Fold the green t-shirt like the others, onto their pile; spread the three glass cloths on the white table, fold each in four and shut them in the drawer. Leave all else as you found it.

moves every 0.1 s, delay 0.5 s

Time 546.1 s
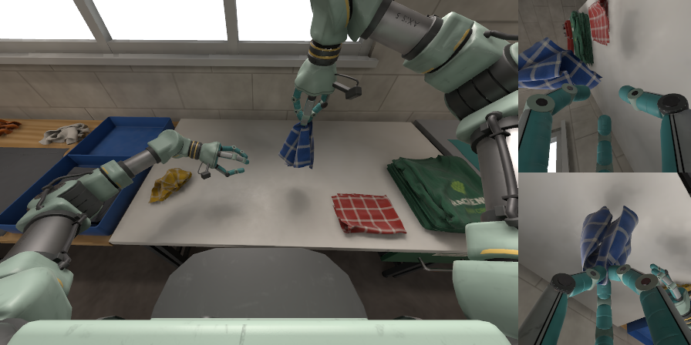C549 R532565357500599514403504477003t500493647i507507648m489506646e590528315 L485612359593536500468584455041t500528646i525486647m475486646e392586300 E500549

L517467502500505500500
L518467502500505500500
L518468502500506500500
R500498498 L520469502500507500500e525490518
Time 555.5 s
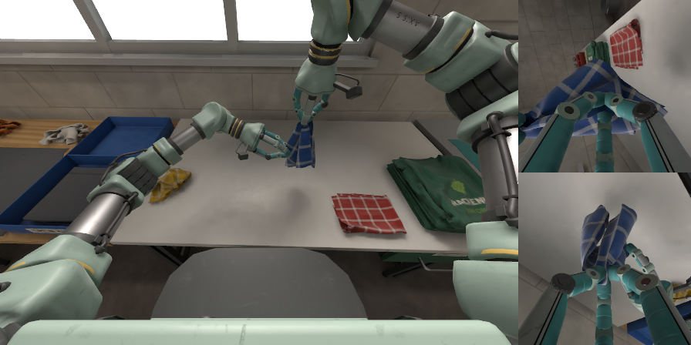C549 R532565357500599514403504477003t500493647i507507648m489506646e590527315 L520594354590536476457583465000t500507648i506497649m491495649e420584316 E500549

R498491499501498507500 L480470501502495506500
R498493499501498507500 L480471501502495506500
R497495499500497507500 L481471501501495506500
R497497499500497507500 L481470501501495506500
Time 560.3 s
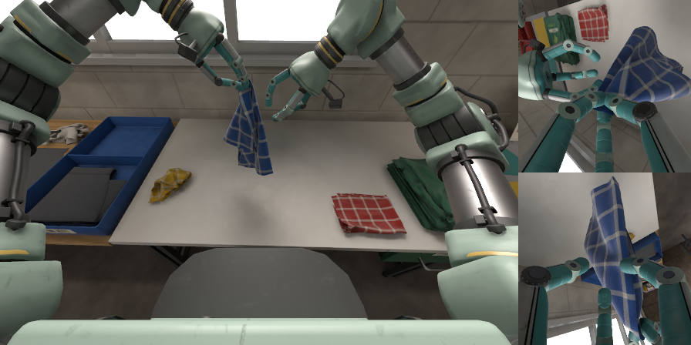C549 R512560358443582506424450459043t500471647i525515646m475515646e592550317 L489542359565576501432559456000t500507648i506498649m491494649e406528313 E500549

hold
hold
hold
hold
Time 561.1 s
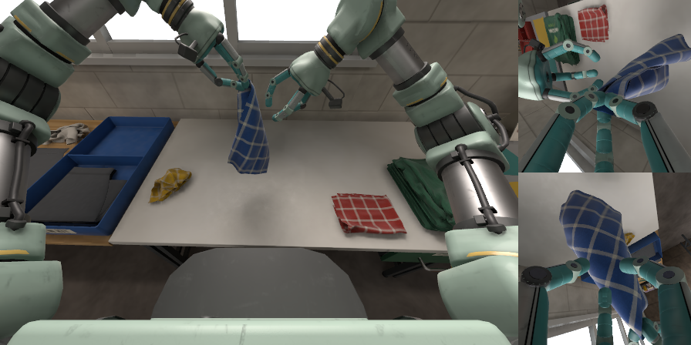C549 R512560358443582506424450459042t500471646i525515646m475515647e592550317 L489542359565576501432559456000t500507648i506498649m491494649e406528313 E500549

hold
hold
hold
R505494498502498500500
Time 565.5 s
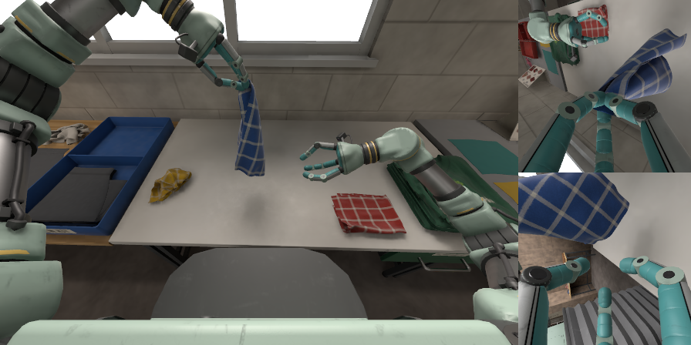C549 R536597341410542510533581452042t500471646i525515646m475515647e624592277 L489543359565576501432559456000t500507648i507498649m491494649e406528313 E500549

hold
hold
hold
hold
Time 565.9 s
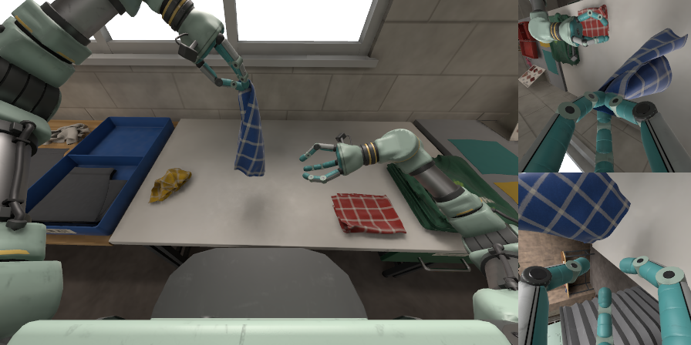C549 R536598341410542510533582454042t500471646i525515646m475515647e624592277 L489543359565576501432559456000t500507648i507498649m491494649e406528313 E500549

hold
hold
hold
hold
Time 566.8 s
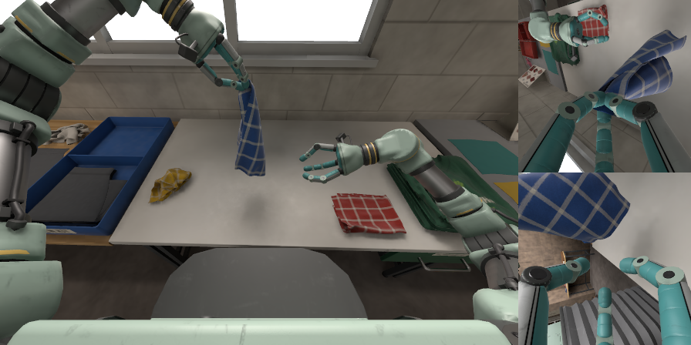C549 R536598341410542510533582454042t500471646i525515646m475515647e624592277 L489543359565576501432559456000t500507648i507498649m491494649e406528313 E500549

hold
hold
hold
hold
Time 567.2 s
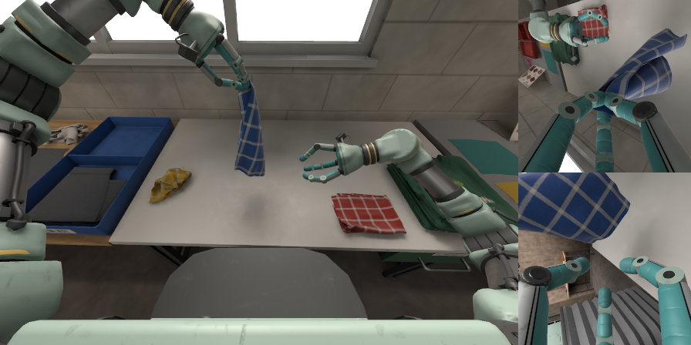C549 R536598341410542510533582454042t500471646i525515646m475515647e624592277 L489543359565576501432559456000t500507648i507498649m491494649e406528313 E500549

L499499499500498500500
R499499499501500500500 L498499499500495500500
R498499499502500499500 L498498500500491500500
R498499498 L497498500500488500500
R498499498502501499500 L497497501500486500500
R499499498503501499500 L497498501500486500500
R499500498 L497498501500486499500
R498500498503500499500 L497498501500486499500
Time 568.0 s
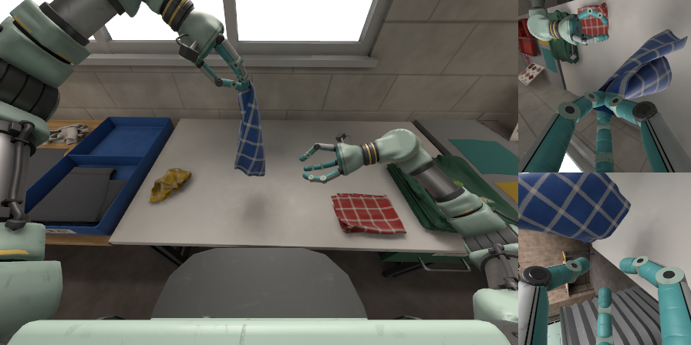C549 R536598341410542510533582454042t500471646i525515646m475515647e624592277 L489543359565576503433559454000t500507648i507498649m491494649e405528313 E500549

L497498501500485499500
R498499498503500499500 L497497501500485500500
R498499498 L497498501501485500500
R498499498503500499500 L498498500501485500500
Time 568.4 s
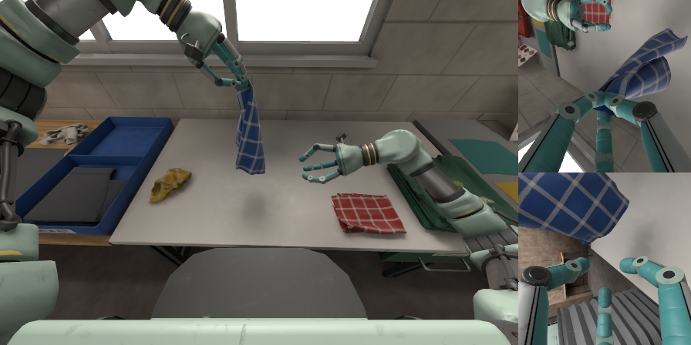C549 R536598341410543512534583456042t500471646i525515646m475515647e624592277 L488542360564576513441559445000t500507648i507498649m491494649e403526311 E500549

R498499498503500499500 L498498500500485500500
R497499498503500498500 L498498500500485500500
L497498501500485500500
R497499499502500499500 L497497501500485500500
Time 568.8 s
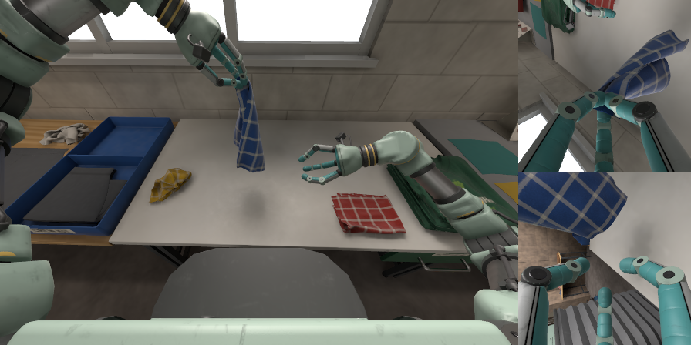C549 R536598341411543513535584458042t500471646i525515646m475515647e625593276 L488542362561576523451559436000t500507648i507499649m492494649e400525309 E500549

R498500498503500499500 L497498501500485500500
R497500498 L498497500500486500500
R498500498503501499500 L498498500500486500500
R498499499503501499500 L498497500500486500500
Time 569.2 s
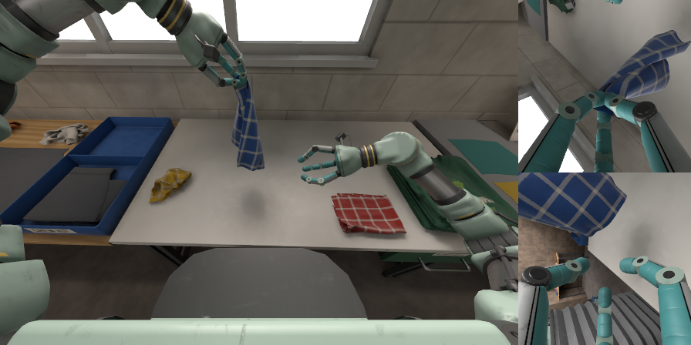C549 R535598341411544514536585461042t500471646i525515646m475515647e625593276 L487542363556576533462559429000t500507648i507499649m492494649e399522307 E500549

R497499498 L498498500500485500500
R497499498503500499500 L498498500501485500500
R497499498503500499500 L498498500501485500500
R497499499503500498500 L498498500501485500500
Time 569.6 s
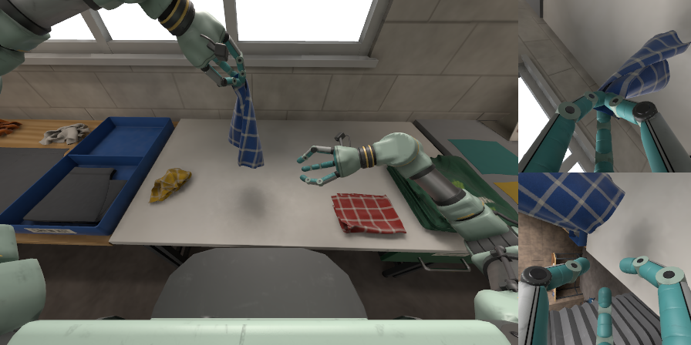C549 R534599341412545516537585463042t500471646i525515646m475515647e625593276 L486541364549576543476559423000t500507648i507499649m492494649e399517305 E500549

R497499499503500498500 L498498499500485500500
R497499499503501498500 L498498500500485500500
R497500498503501498500 L497497500500485500500
R497500498503501498500 L498497500500485500500
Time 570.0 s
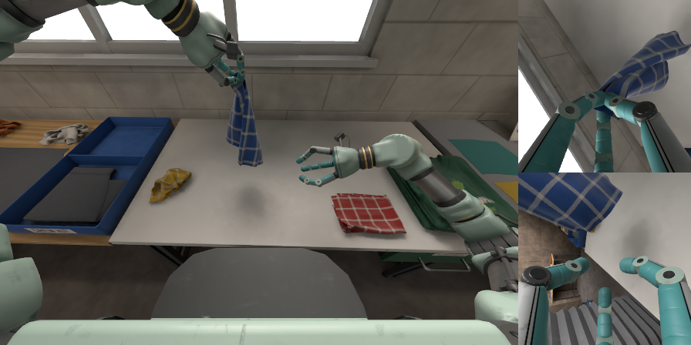C549 R534599340412545517537586465042t500471646i525515646m475515647e625593275 L486541364542576549487559420000t500507648i507499649m492494649e400514304 E500549

R497499498503500498500 L498498500500485500500
R496499498503500498500 L498498500500486500500
R496499498503500498500 L498498500500486500500
R496499498503501498500 L498497500500485500500
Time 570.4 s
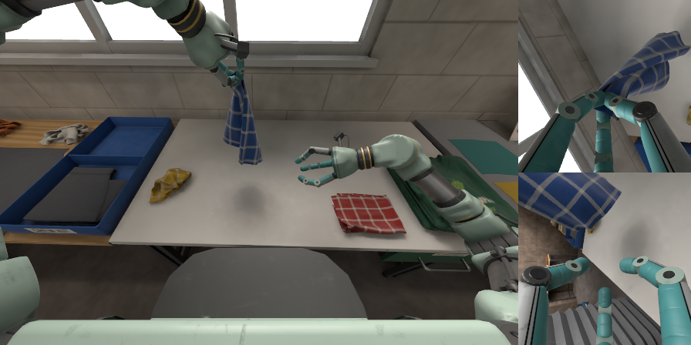C549 R533599341413546519539586468042t500471646i525515646m475515647e625593276 L485541365533576556501559419000t500506648i507499649m492494649e402509303 E500549

R496499498503501499500 L497498500500485500500
R496499499503501499500 L497498500501485500500
R496500499503500498500 L498498499501485500500
R496499499503500498500 L498498499501485500500
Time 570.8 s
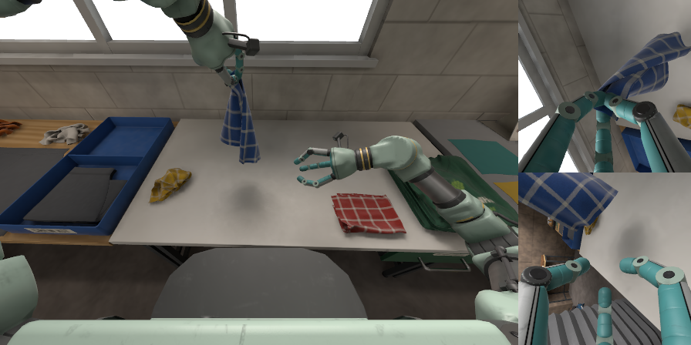C548 R532599340415547521541586471042t500471646i525515646m475515647e625592276 L484541366524576560514559420000t500506648i507499649m492493649e405505302 E500549

R496499498504501498500 L498497500500485500500
R496499498503501498500 L498498500500485500500
R496500498503501498500 L497498500500485500500
R496499499503500498500 L498498499500485500500
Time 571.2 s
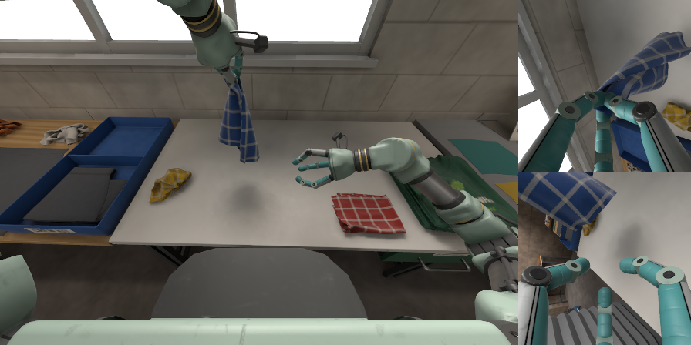C548 R531600340415548523542587473042t500471646i525515646m475515647e625593275 L483541366514576564527559424000t500506648i507499649m492493649e410500301 E500549

R495499498503500498500 L497497500500485500500
R495499498503500498500 L498498499500486500500
R495499498503501499500 L498497499500488500500
L498498499500490500500
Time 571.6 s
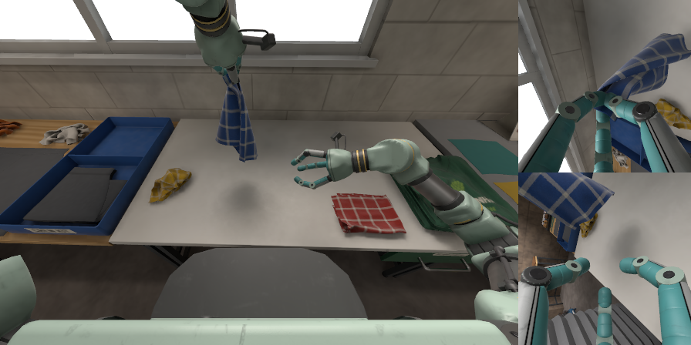C548 R530600340417549526544587476042t500471646i525515646m475515647e625593276 L483540367503576565539559430000t500506648i507499649m492493649e416495299 E500549

R497499499
R498499499501500499500
hold
hold
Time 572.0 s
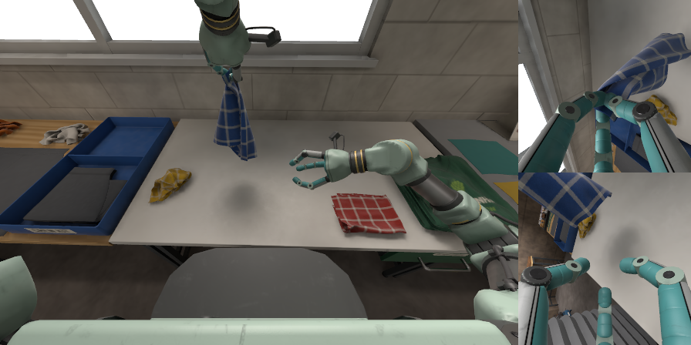C549 R529600340418550527545586479042t500471646i525515646m475515647e624593276 L482540367492576565550559437000t500506648i507499649m492493649e422491298 E500549

R499498499500500500500
hold
hold
hold
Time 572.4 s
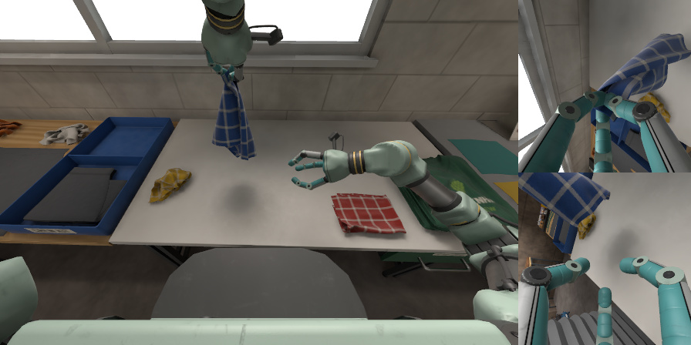C548 R529600340418550529546587480042t500471646i525515646m475515647e624593276 L482540367488576564555559440000t500506648i507499649m492493649e426489298 E500549

L498499498
hold
hold
hold
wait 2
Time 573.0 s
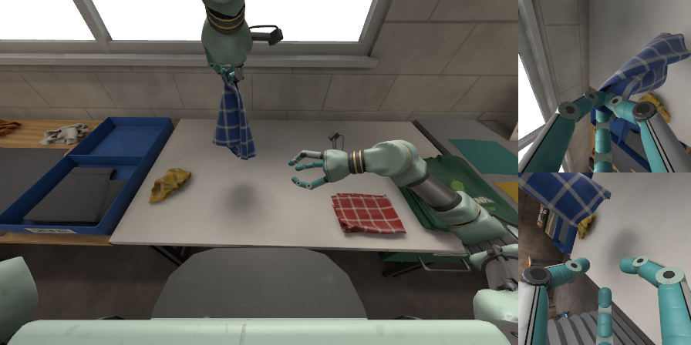C548 R529600340418550529546587480042t500471646i525515646m475515647e624593276 L482540367488576564555559441000t500506648i507499649m492493649e426489298 E500549

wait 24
Re500497503
R498498499e506486503
Re510476504
Re512469505
Re512467505
Re511468505
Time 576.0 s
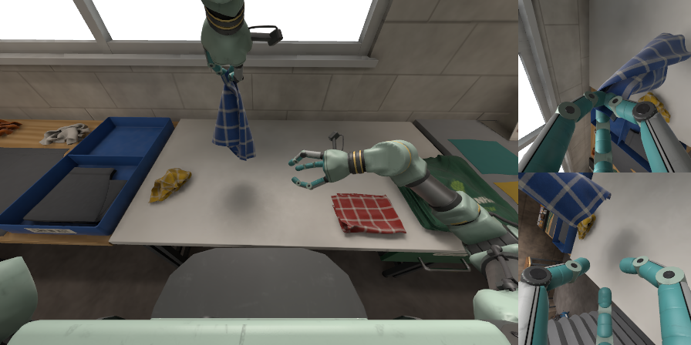C548 R529600340418550529546587480042t500471646i525515646m475515647e624593276 L482540367488576564555559440000t500506648i507499649m492493649e426489298 E500549

Re509468505
Re507470505
Re505470506
Re504472506
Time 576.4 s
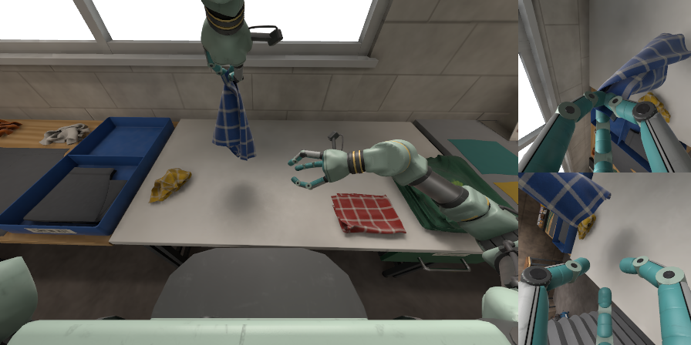C548 R528600340418550529546587480042t500471646i525515646m475515647e627587277 L482540367488576564555559441000t500506648i507499649m492493649e426489297 E500549

Re504471506
Re501474507
Re501472507
R499499498e500473507
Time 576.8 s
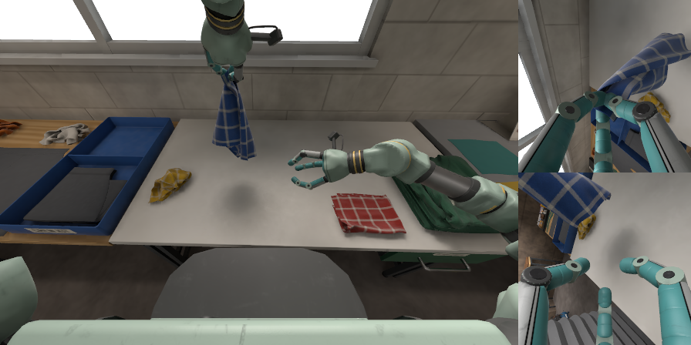C549 R528600340418550529546587480042t500471646i525515646m475515647e630576278 L482540367488576564555559441000t500506648i507499649m492493649e426489297 E500549

Re499473507
Re498475507
Re497474508
Re496476509
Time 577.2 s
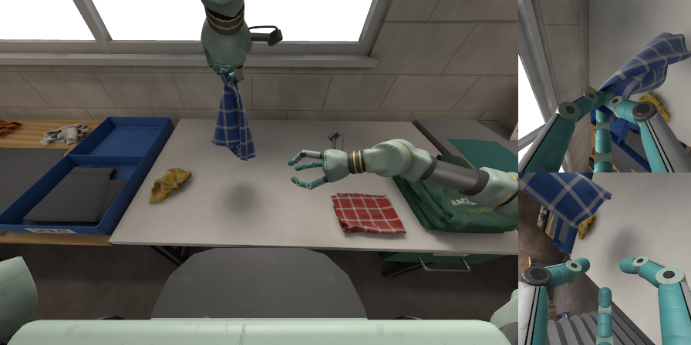C549 R528600340418550529546587480042t500471646i525515646m475515647e632567280 L482540367488576564555559440000t500506648i507499649m492493649e426489298 E500549

Re495476508 Le501503503
Re494478508
Re494479508 Le502501501
Re493481508
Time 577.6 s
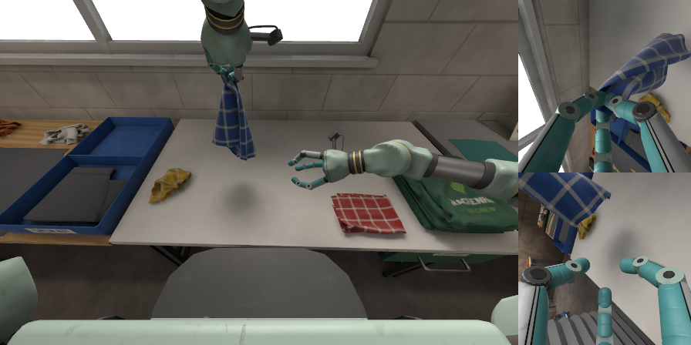C548 R528600340418550529546587480042t500471646i525515646m475515647e632558281 L482540367488576564555559441000t500506648i507499649m492493649e426489297 E500549

Re494482507
Re495484506
Re493487507
Re494488506
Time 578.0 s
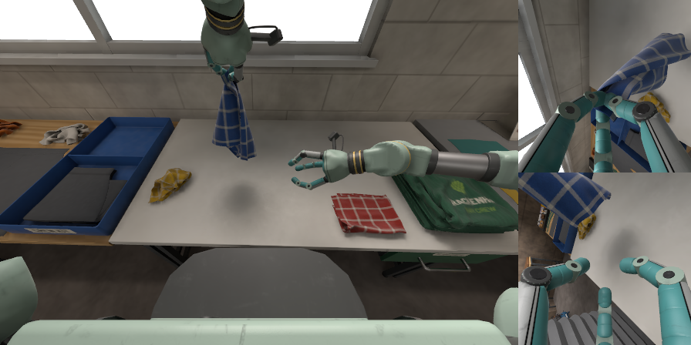C548 R529600340418550529546587480042t500471646i525515646m475515647e631550283 L482540367488576564555559440000t500506648i507499649m492493649e426488298 E500549

Re495490505
Re495491505
R497497498499501500500t500493500i506503500m494503500
R494494498498504501500t500488500i510506500m489506500
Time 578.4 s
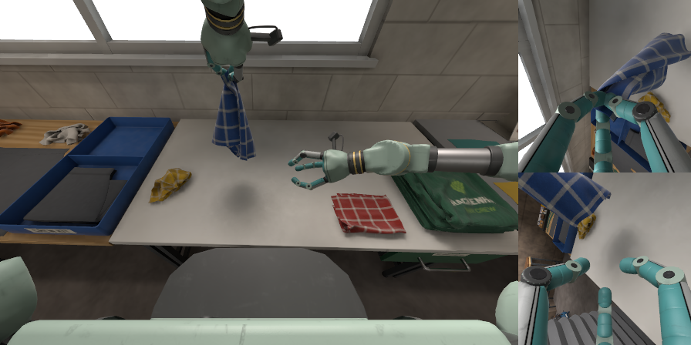C548 R529600340418550529546587480042t500471646i525515646m475515647e629543285 L481540367488576564555559441000t500506648i507499649m492493649e426488297 E500549

R489491497495508503500
R483486496492512504500m494503500
R479483496490516505500 L498499499
R477481495488518506500
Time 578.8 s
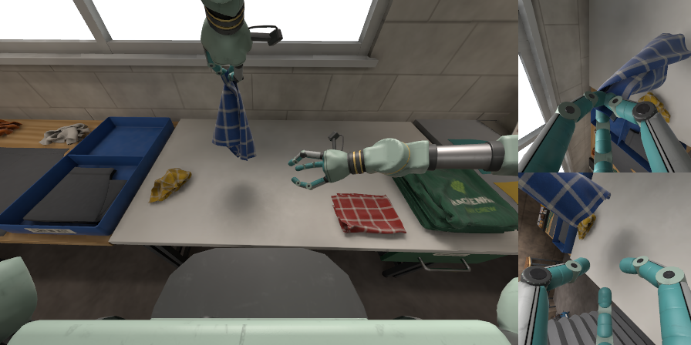C549 R529600340418550529546587480042t500471647i525515646m475515647e628539286 L482540367488576564555559440000t500506648i507499649m492493649e426488297 E500549

R478481496488519506500e480475514
R478482496488519506500e480479514
R479484497488519506500e479483515
R479485497488520506500e477486517
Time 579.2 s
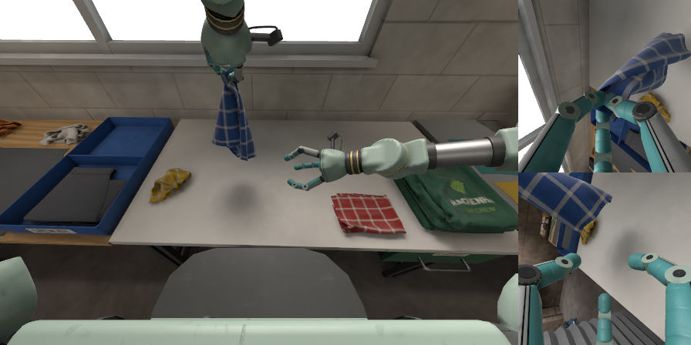C549 R525598340419549533541587471065t500460647i534520646m465520647e626535288 L482540367488576564555559441000t500506648i507499649m492493649e426488297 E500549

R480486497488520507500e479491517
R480488497487520506500e480495517
R481490497487519506500e477496518
R482491498488519506500e475494518
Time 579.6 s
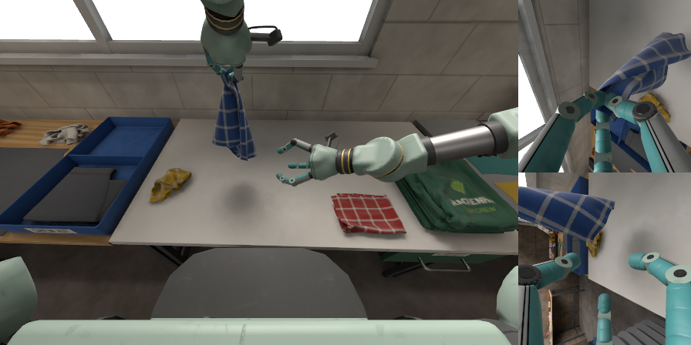C549 R518592339424549543527584452065t500459647i535521646m465520647e619526293 L481540367488576564555559440000t500506648i507499649m492493649e426488297 E500549

R482492498488519506500
R483494498488519507500
R482496498489519507500
R481497500490520508500
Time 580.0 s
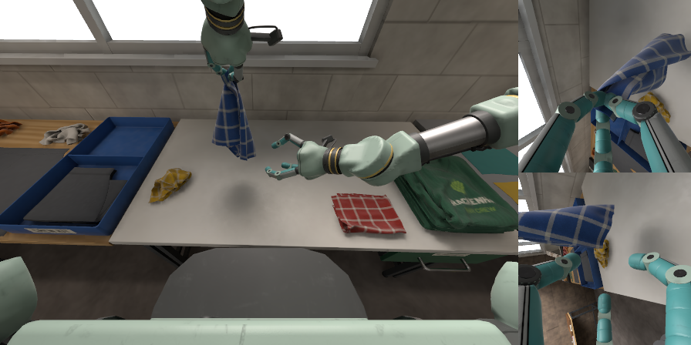C549 R512587339432551553506576435065t500459647i535521646m465520647e611521299 L482540367488576564555559441000t500506648i507499649m492493649e426488297 E500549

R479499501492520508500
R479499504493521508500
R479501506493521508500
R480501509493521509500
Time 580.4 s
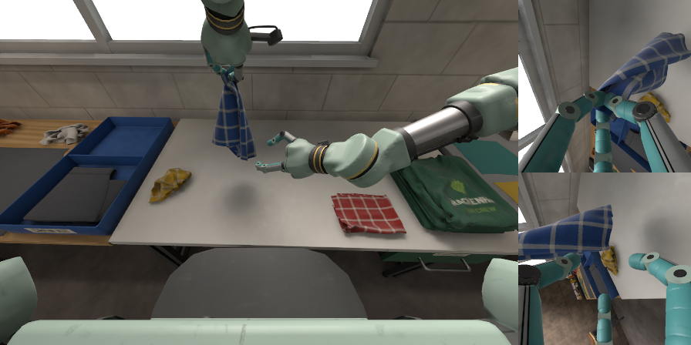C549 R507586339439553559488567427065t500459647i535521646m465520647e604519303 L482540367488576564555559440000t500506648i507499649m492493649e426488297 E500549

R481503510493521509500
R483505512493521509500
R485507512493520508500
R488507511494517507500
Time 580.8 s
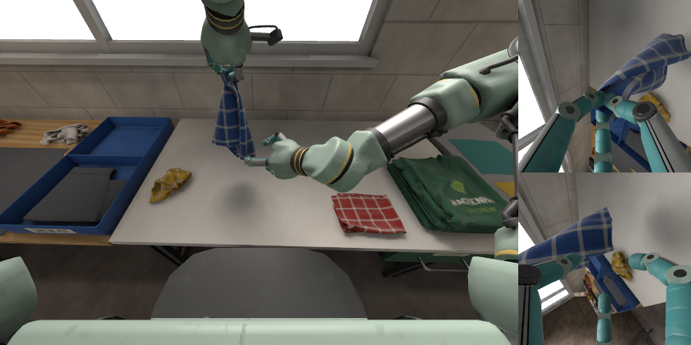C549 R501586340449554566466558426065t500459647i535521646m465520647e593519310 L482540367488576564555559441000t500506648i507499649m492493649e426488297 E500549

R492506509496513505500
hold
hold
hold
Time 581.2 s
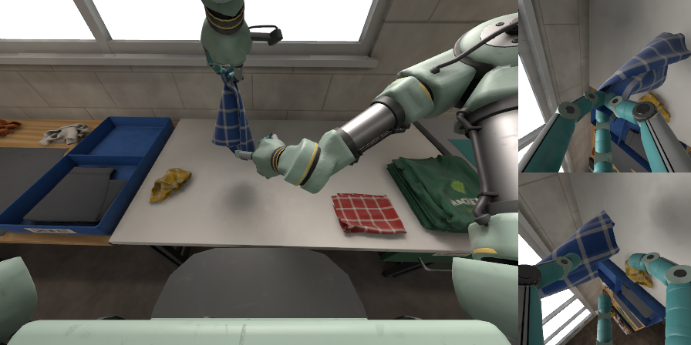C549 R496587344460556573444547432065t500459647i535521646m465520647e580520316 L482540367488576564555559441000t500506648i507499649m492493649e426488297 E500549

hold
hold
hold
R499501501
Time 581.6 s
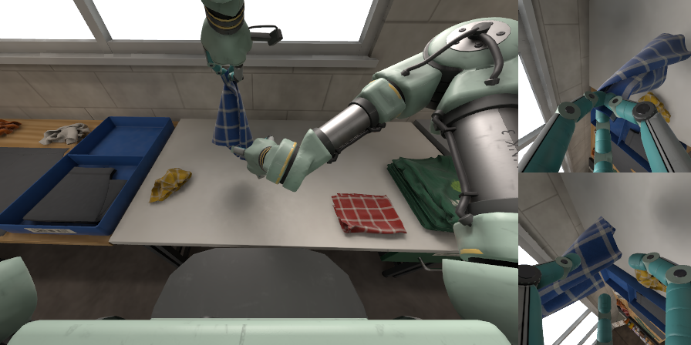C549 R494589348467557575432541439065t500459647i535521646m465520647e573522319 L482540367488576564555559440000t500506648i507499649m492493649e427488297 E500549

R498503504
R496506507
R495508510
R494510512
R494510513
R494510513
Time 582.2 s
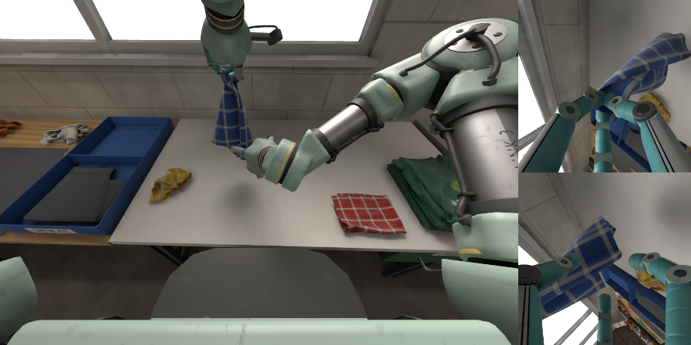C549 R493590348467557575432541439065t500459647i535521646m465520647e572522319 L482540367488576564555559441000t500506648i507499649m492493649e426488297 E500549

R494510512
R494509510
R496507508
R497504505
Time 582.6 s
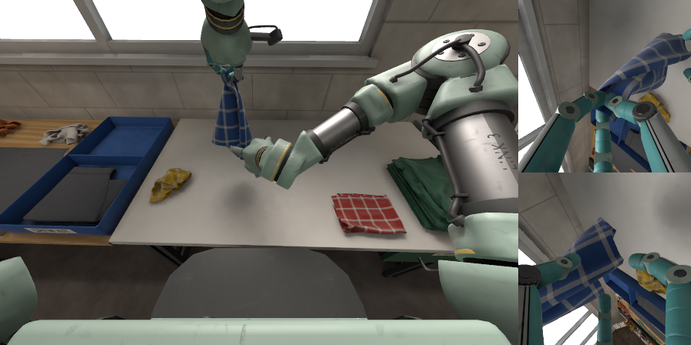C549 R492593352467557575432541439065t500459647i535521646m465520647e571525320 L482540367488576564555559441000t500506648i507499649m492493649e426488297 E500549

hold
hold
hold
hold
